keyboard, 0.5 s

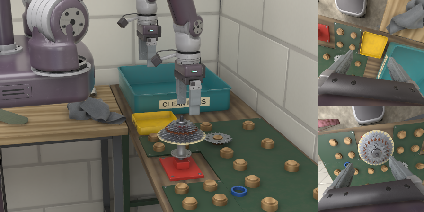R 81 469 1352, 1 100 -1, -29 1 96, 94. L -39 422 1682, 0 100 0, -28 0 96, 94. Base. Camera 670, 0 33 94, 100 0 0

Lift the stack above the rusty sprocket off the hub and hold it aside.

R> a12 f11 w13 i1
